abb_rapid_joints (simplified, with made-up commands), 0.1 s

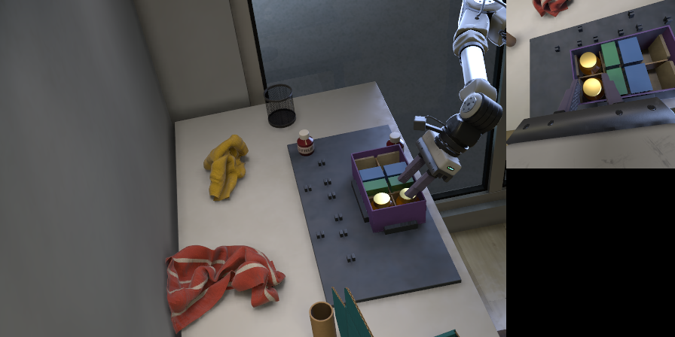R joints 84 98 -88 140 -126 76 82, 687 -115 104, 65 -20 -73, -30 -95 -1, 40. Torso joints 562. Base. Camera 1277 730 1094, -21 -73 -65, -90 41 -16
MoveAbsJ [83.7,97.6,-87.8,140.4,-126.3,75.7,81.6], v10, fine, tool0;
g_MoveTo 40.3;
Set_torso [561.8];
Set_base [0.0,0.0,0.0];

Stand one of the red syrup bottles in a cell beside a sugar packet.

MoveAbsJ [87.0,99.7,-81.9,140.0,-119.2,76.5,78.6], v300, fine, tool0;
g_MoveTo 43.3;
Set_base [0.1,-0.1,0.0];
